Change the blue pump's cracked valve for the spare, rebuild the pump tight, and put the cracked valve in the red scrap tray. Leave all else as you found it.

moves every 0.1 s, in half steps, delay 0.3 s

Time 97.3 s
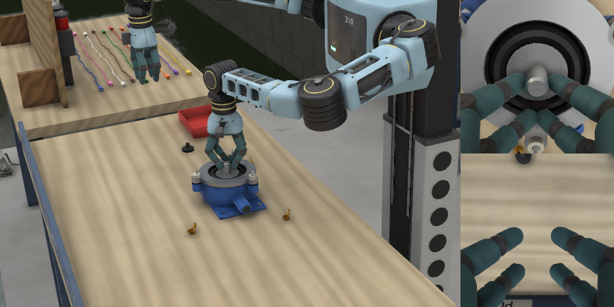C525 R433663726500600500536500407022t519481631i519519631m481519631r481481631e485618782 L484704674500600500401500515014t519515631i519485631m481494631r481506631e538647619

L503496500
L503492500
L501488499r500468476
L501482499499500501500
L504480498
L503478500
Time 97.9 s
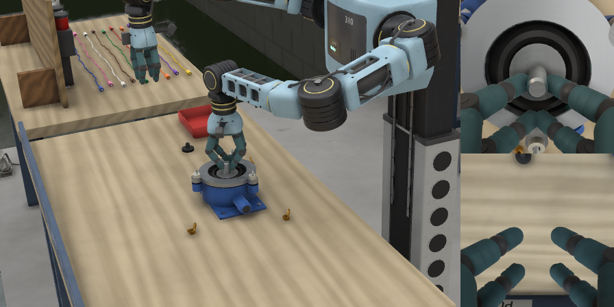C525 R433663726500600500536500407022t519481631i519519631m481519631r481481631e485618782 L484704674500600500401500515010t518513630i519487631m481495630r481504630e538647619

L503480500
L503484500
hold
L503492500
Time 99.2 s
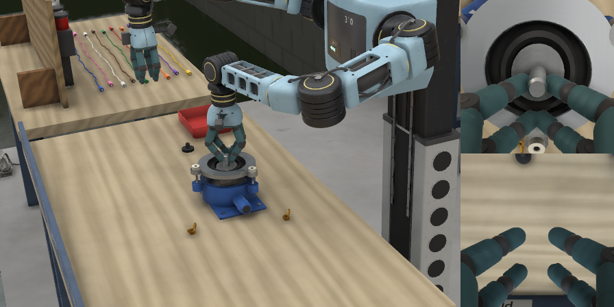C525 R433664726500600500537500407008t519487630i519512629m481512629r481488629e485618782 L484697674500600500401500515009t518512630i519488631m481495630r481504630e538644619

R568538424499386499500 L505452445
R578544414499370499500 L507468416
R583548405500358500500 L509486394
R585550404500356500500 L509492379
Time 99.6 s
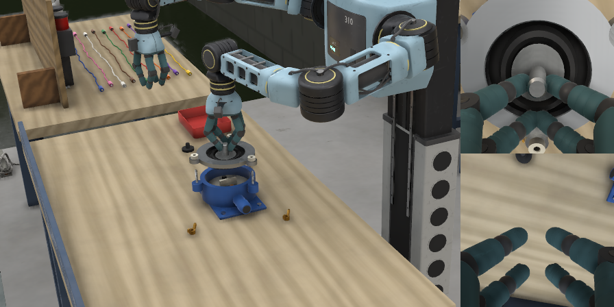C525 R440667719500600500569500427015t519484631i519516631m481516631r481484631e484620780 L484688672500600500401500515009t518512630i519488631m481495630r481504630e539640616

R586548405500354500500 L512496374
R586548405499354499500e495518438 L512496371
R586550408499354499500 L512498371
R585550407499354499500 L509498371
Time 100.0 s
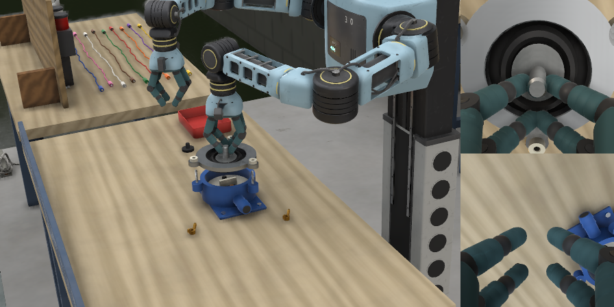C525 R453676703500600501600500500016t519484631i519516631m481516631r481484631e483624772 L485686654500600501401499515009t518512630i519488631m481495630r481504630e548639606

R585550407499354499500 L509504374
R583550408499356499500 L509514379
R578548417497364500500 L508542398
R568548427497376500500 L506570421497500500500
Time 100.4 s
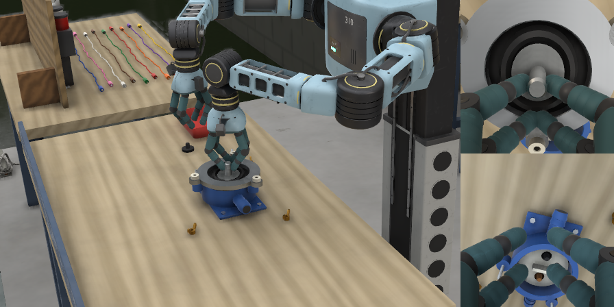C525 R467684687500600501565499576016t519484631i519516631m481516631r481484631e483627760 L487686632500600501401500515009t519512630i519488631m481495630r481504630e558639599

R552548445497396500500 L504588449
R537550463499418499500 L505592472
R522544482499450499500 L504586487
R511534494 L503576497
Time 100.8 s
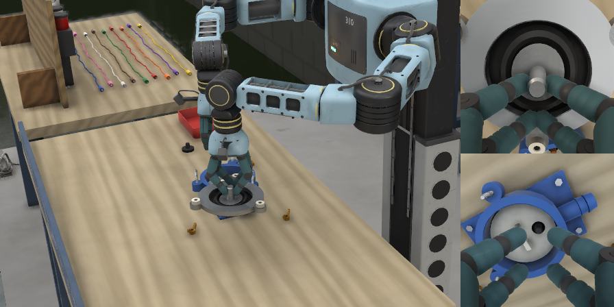C525 R480693672500600501493499600016t519484631i519516631m481516631r481484631e485632747 L488695614500600501401500515009t519512630i519488631m481495630r481504630e563642596

R504520501499494501500 L501562501
L503552503
R502502504499500501500 L503538503
L503526503
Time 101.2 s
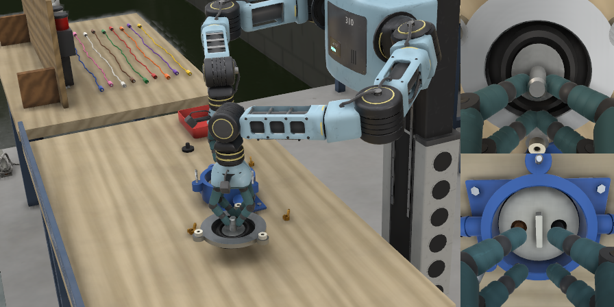C525 R484700669501600501464499593016t519484631i519516631m481516631r481484631e486635744 L488710611500600500401500515009t519512630i519488631m481495630r481504630e563647597

L502512504
hold
hold
hold
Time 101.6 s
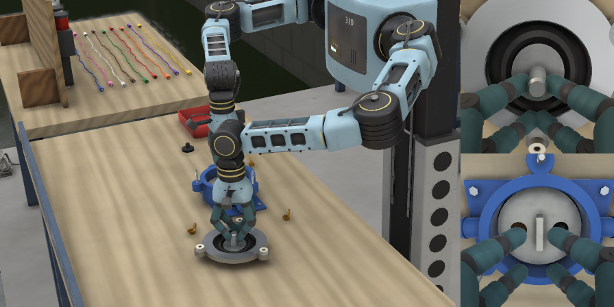C525 R484701669500600500464500593016t519484631i519516631m481516631r481484631e486636745 L488717611500600500401500515009t519512630i519488631m481495630r481504630e563649598

R501498501
hold
L500494506
hold
R502498504
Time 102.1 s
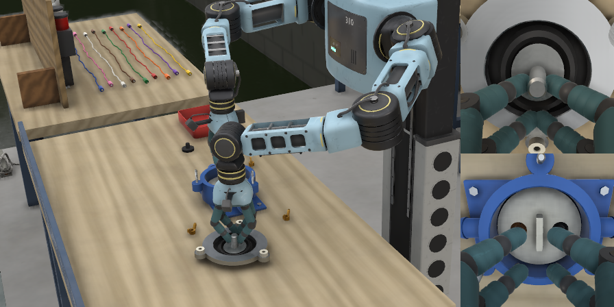C525 R484701668500600500464500593016t519484631i519516631m481516631r481484631e486636744 L488717611500600500401500515009t519512630i519488631m481495630r481504630e563649598

hold
hold
hold
R502508504
R503520506 Lt500479490i500534477
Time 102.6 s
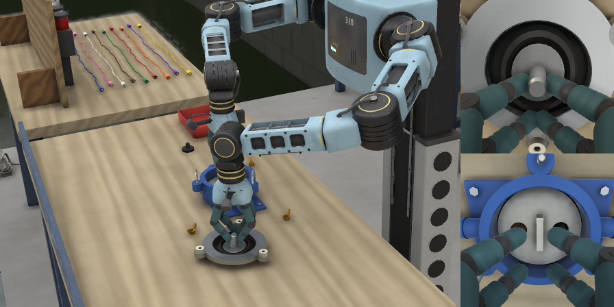C525 R484701669500600500464500593016t519484631i519516631m481516631r481484631e486635745 L488717612500600500401500515009t519512630i519488631m481495630r481504630e563649598

R502536507
R503546508
R503550506
R503544506499502501500
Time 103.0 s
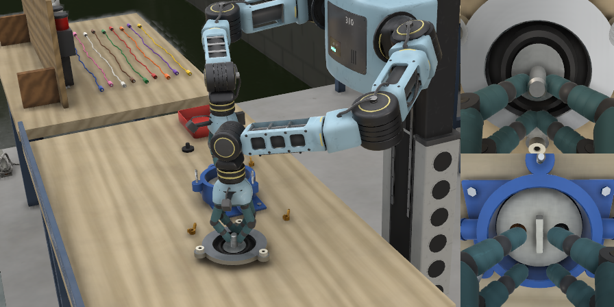C525 R484704669500600501464499593016t519484631i519516631m481516631r481484631e486637745 L488717612500600500401500515009t519512630i519488631m481495630r481504630e563649598

R503534503
R502524504
R502514504
hold
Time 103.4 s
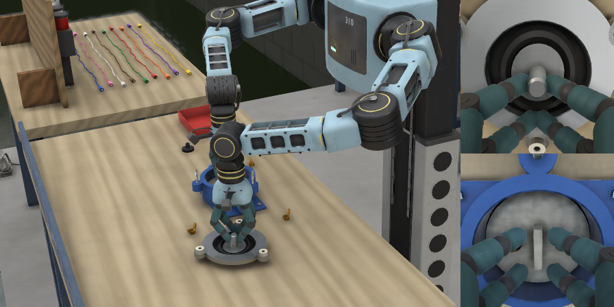C525 R484711669500600500464500593016t519484631i519516631m481516631r481484631e487640744 L488717612500600500401500515009t519512630i519488631m481495630r481504630e563649598

hold
hold
hold
hold
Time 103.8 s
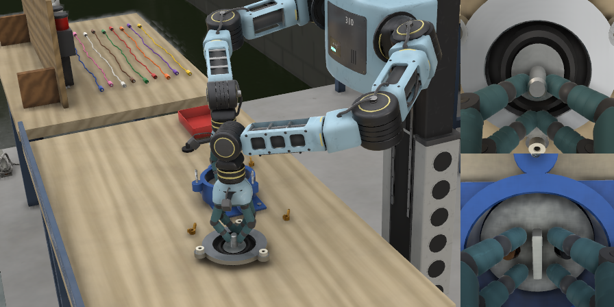C525 R484714669500600500465500594016t519484631i519516631m481516631r481484631e487641744 L488717612500600500401500515009t519512630i519488631m481495630r481504630e563649598

R502498504
R500498506
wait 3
Rt500505500i500495500m500495500r500505500
hold
Rt500505500i500495500m500495500r500505500
Rt500505500i500495500m500495500r500505500
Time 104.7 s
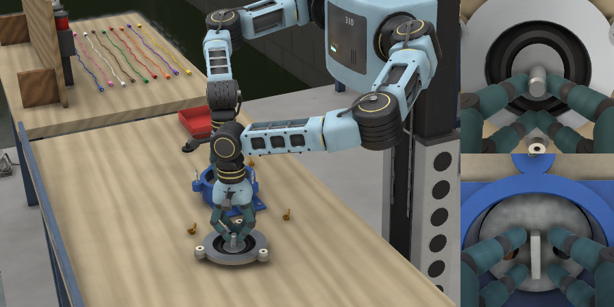C525 R484714670500600500465500594016t519484631i519516631m481516631r481484631e487641745 L488717612500600500401500515009t519512630i519488631m481495630r481504630e563649598

Rt500505500i500495500m500495500r500505500
Rt500501500i500499500m500499500r500501500
Rt500506497i500490496m500491496r500509496
Rt500511494i500482491m500483491r500517491
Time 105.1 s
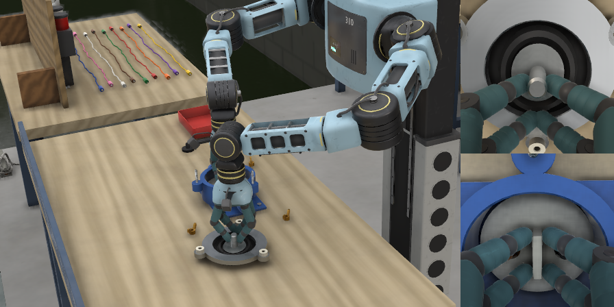C525 R484714670500600500465500594006t519489631i519511631m481511631r481489631e487641745 L488717612500600500401500515009t519512630i519488631m481495630r481504630e563649598

Rt500515492i500477487m500478487r500522487
R503498503499500499500t500514493m500479488r500521488
R503494503
R502484504r500520489
R502470504
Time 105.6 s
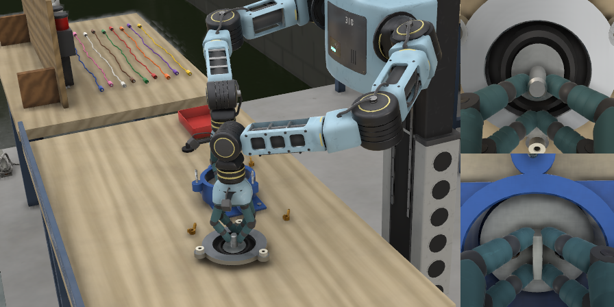C525 R483714670500600500465500594002t519491630i519510631m481509631r481491630e487641745 L488717612500600500401500515009t519512630i519488631m481495630r481504630e563649598

R502450504
R500432503
R499410507
R493396513
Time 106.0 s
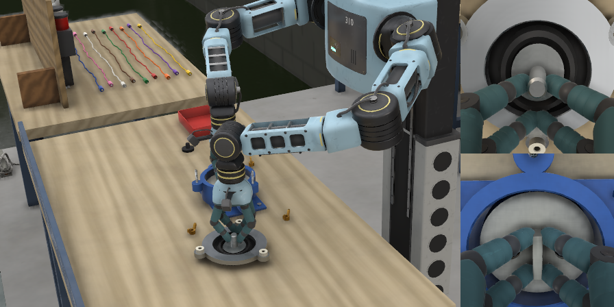C525 R484711670500600500465501594002t519491631i519510631m481509631r481491630e486641745 L488717612500600500401500515009t519512630i519488631m481495630r481504630e563649598

R469410548 Li500535476
R440436584
R417468617501500499500
R406488632
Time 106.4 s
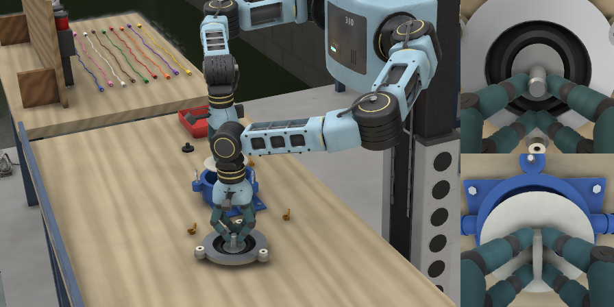C525 R482694672500600499465501594002t519491631i519510631m481509631r481491630e485632749 L488717611500600500401500515009t519512630i519488631m481495630r481504630e563649598

R405504633
R411520627e503502593
R427556604
R446590578
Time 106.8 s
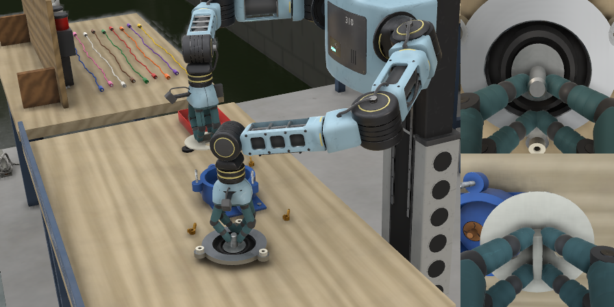C525 R469690689500600499465501594002t519491631i519510631m481509631r481491630e482631763 L488717612500600500401500515009t519512630i519488631m481495630r481504630e563649598

R468610549 L501496501
R482610527
R495596514
R500580506
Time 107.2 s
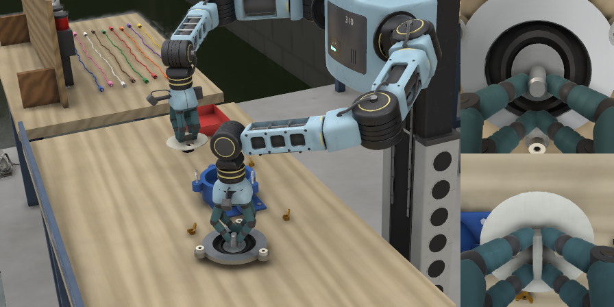C525 R456703706501600500465501594002t519491631i519510631m481509631r481491630e483635777 L488717612500600500401500515009t519512630i519488631m481495630r481504630e563649598

R503560503
R503540503
R503522503
hold
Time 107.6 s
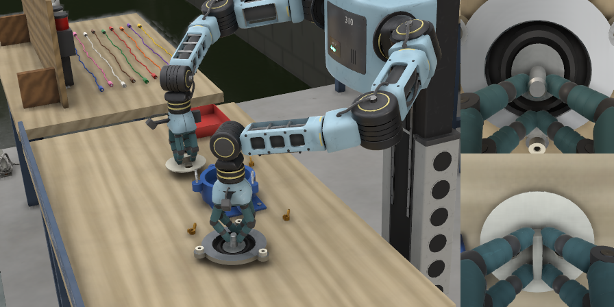C525 R455718708501600500465500594002t519491631i519510631m481509631r481491630e483642776 L488717612500600500401500515009t519512630i519488631m481495630r481504630e563649598

hold
R501498501
hold
hold
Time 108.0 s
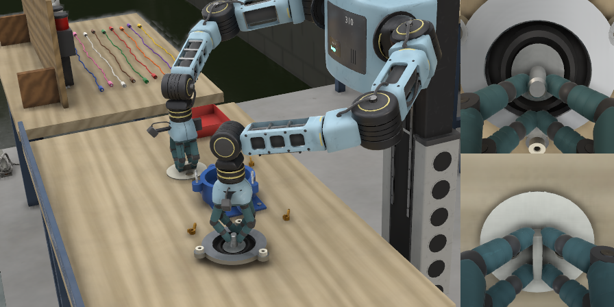C525 R455721708501600500465500594002t519491631i519510631m481509631r481491630e484643776 L488717612500600500401500515009t519512630i519488631m481495630r481504630e563649598

hold
Rt500510495i500483491m500484492r500516492
Rt500503499i500494498m500494498r500505498
R503498503500500503500t500499500i500501500m500501500r500499500
R503494503t500497500i500503500m500503500r500497500
R501482501t500495500i500505500m500505500r500495500
R501466501500498500500t500494500i500506500m500506500r500494500
R503444500500484500500
R506422497500466500500i500502500
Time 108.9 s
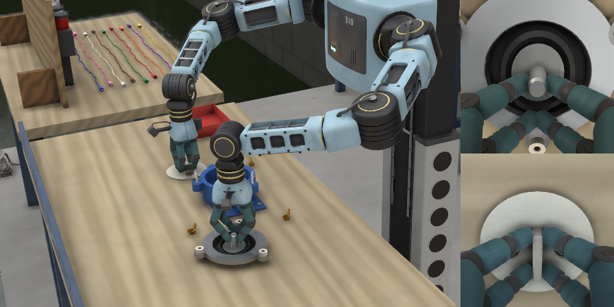C525 R455721708500600500465500594006t519489631i519512631m481511631r481489631e484643776 L488717612500600500401500515009t519512630i519488631m481495630r481504630e563649598

R512398487500442500500m500501500r500499500
R523386472499424499500
R545400443499410499500
R565426413501402499500
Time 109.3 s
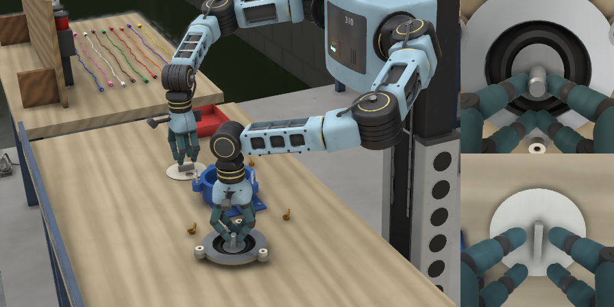C525 R455713707499600500458500591017t519483631i519517631m481517631r481483631e483639777 L488717612500600500401500515009t519512630i519488631m481495630r481504630e563649598

R581460390501398499500
R587482381500398500500
R588496383500402500500
R584500390499408499500
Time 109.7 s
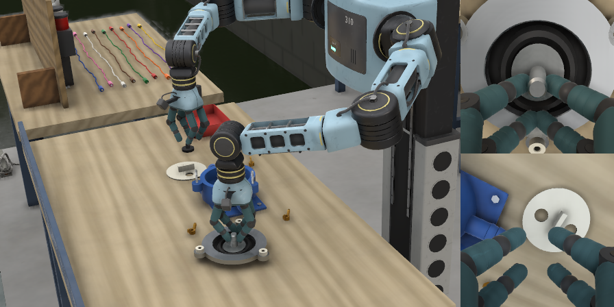C525 R463695697500600500416500554018t519483631i519517631m481517631r481483631e482632769 L488717612500600500401500515009t519512630i519488631m481495630r481504630e563649598

R575510403499418499500
R563522419499428499500
R544538445497442500500
R527548468497454500500
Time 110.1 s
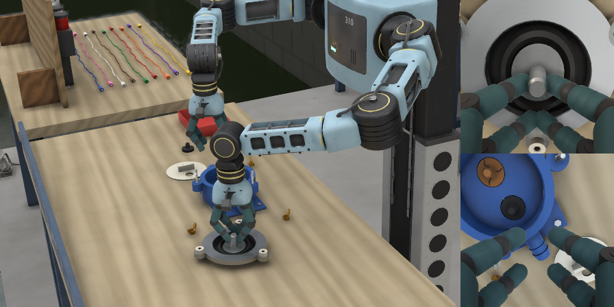C525 R475694679500600501400500506018t519483631i519517631m481517631r481483631e483633755 L488717612500600500401500515009t519512630i519488631m481495630r481504630e563649598

R514544488497472500500
R504534498
R503520503
hold
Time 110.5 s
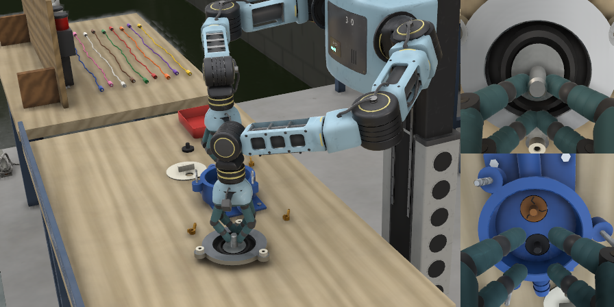C525 R484700668501600500405501469018t519483631i519517631m481517631r481483631e486636744 L488717611500600500401500515009t519512630i519488631m481495630r481504630e563649598

hold
hold
R502512504
R500526506500500503500
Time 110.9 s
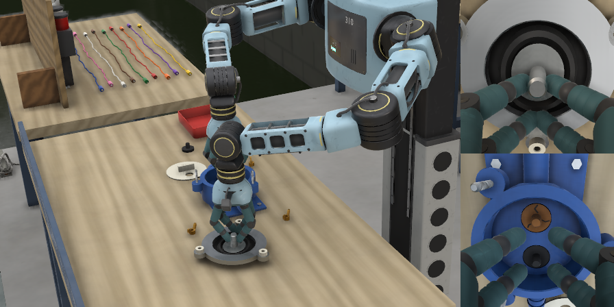C525 R484705667501600500407500464018t519483631i519517631m481517631r481483631e487638743 L488717612500600500401500515009t519512630i519488631m481495630r481504630e563649598

R502540507
R502546507
R503542506
R502532504
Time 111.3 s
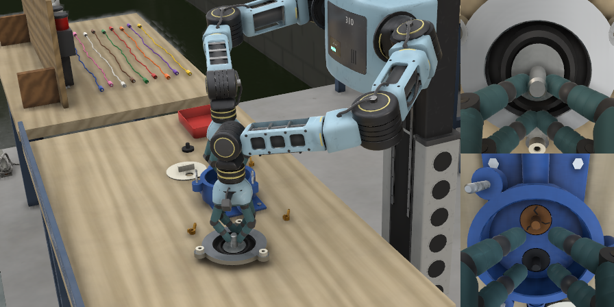C525 R484708667500600500407500464018t519483631i519517631m481517631r481483631e487639743 L488717612500600500401500515009t519512630i519488631m481495630r481504630e563649598

R503518503
hold
hold
hold
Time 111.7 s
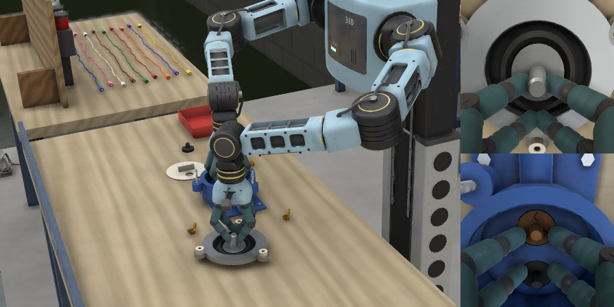C525 R484714668500600500407500464018t519483631i519517631m481517631r481483631e488642743 L488717612500600500401500515009t519512630i519488631m481495630r481504630e563649598

R502500504t500505500i500494500m500495500r500505500
hold
Rt500505500i500494500m500495500r500505500
Rm500495500r500505500
Rt500499500i500499499m500495500r500505500
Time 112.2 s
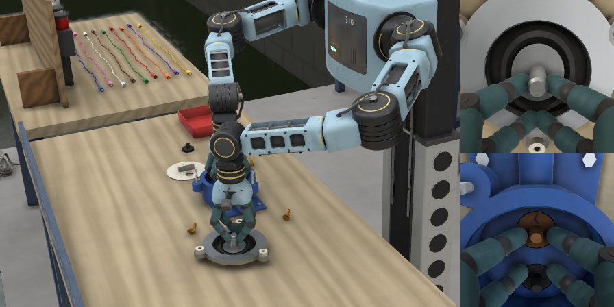C525 R484715667499600500407499464013t519486631i519514631m481515631r481485631e488643743 L488717612500600500401500515009t519512630i519488631m481495630r481504630e563649598

Rt500499500m500495500r500505500
Rm500495500r500505500
Rt500502500i500498500m500499500r500501500
Rt500506498i500491497m500493497r500507497
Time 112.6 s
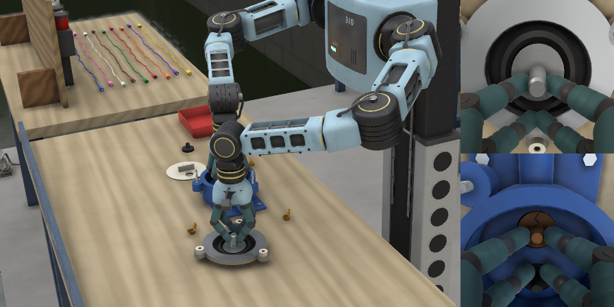C525 R484715668499600500407499464010t519487631i519513632m481509631r481491631e488643743 L488717612500600500401500515009t519512630i519488631m481495630r481504630e563649598

Rt500511495i500484493m500486492r500513492
Rt500513494i500480490m500482490r500518490
Rr500516491
R501494501i500480490r500516491
R501484501
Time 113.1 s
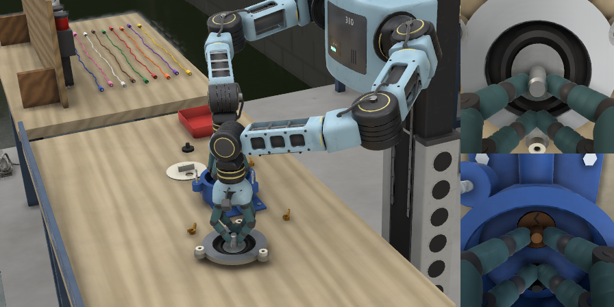C525 R484715668499600500407499464007t519488631i519511631m481506630r481494630e488643743 L488717612500600500401500515009t519512630i519488631m481495630r481504630e563649598

R501470501
R502452504
R500434506500500497500
R498412511
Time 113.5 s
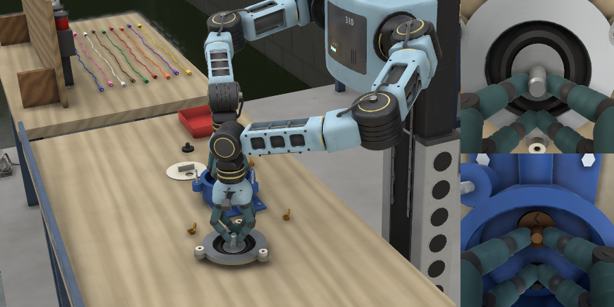C525 R484714667499600500407499464006t519489630i519511631m481505630r481495630e488642743 L488717612500600500401500515009t519512630i519488631m481495630r481504630e563649598

R492400523500502500500e488446524 Lt500480490i500535475
R478412559500504500500 Le493496502
R458436598500506500500
R443464628501508499500
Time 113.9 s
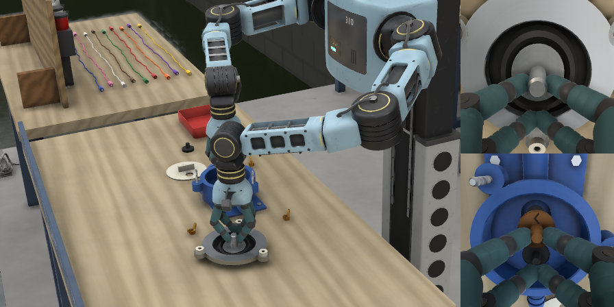C525 R484702668500600500407500464006t519489630i519511631m481505630r481495630e486638744 L488717612500600500401500515009t519512630i519488630m481495630r481504630e563649598

R435484645501508499500
R434496649501508499500
R434500649501506499500
R434500649503506500500
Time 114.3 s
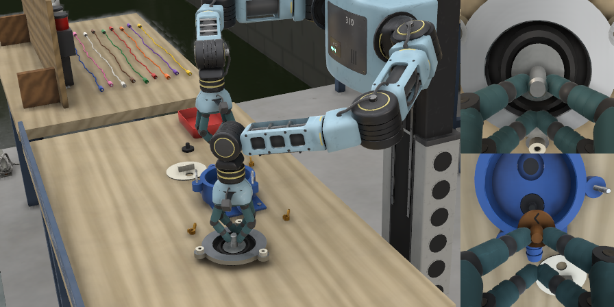C525 R475692686500600499405500467006t519489630i519511631m481505630r481495630e482630763 L488717612500600500401500515009t519512630i519488630m481495630r481504630e563648598

R434500649503506500500
R434500649503508500500
R434502649501508501500
R433502651501508501500
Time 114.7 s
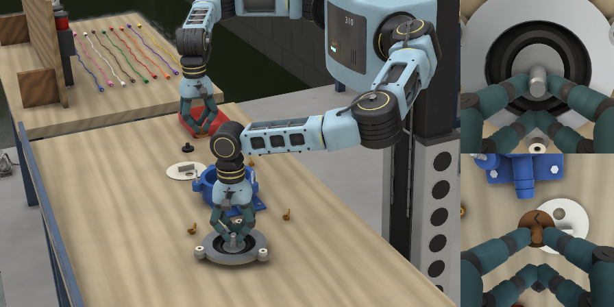C525 R465691708500600499404500470006t519489630i519511631m481505630r481495630e483630780 L488717612500600500401500515009t519512630i519488630m481495630r481504630e563648598

R433502651501508501500
R434504649501508499500
R439514643501506499500
R449548622503506500500e525508537
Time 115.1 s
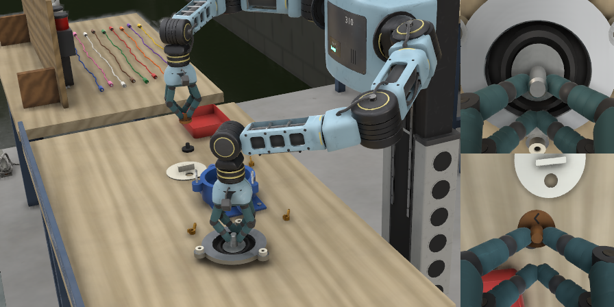C525 R452691735500600499403500475006t519489630i519511631m481505630r481495630e491631802 L488717612500600500401500515009t519512630i519488630m481495630r481504630e563648598

R461582595501506501500
R474604560501506501500
R487606534501506501500
R496594516
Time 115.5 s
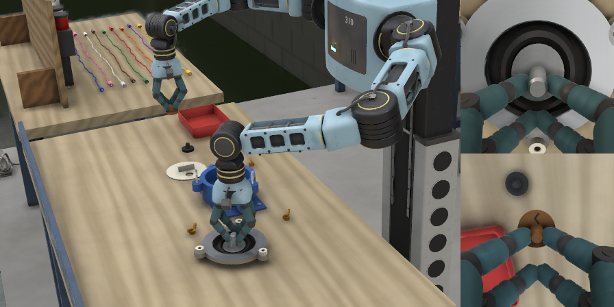C525 R443696755501600499402501479006t519489630i519511631m481505630r481495630e496632809 L488717612500600500401500515009t519512630i519488630m481495630r481504630e563648598

R500580506
R503560503
R503542500
R503522500
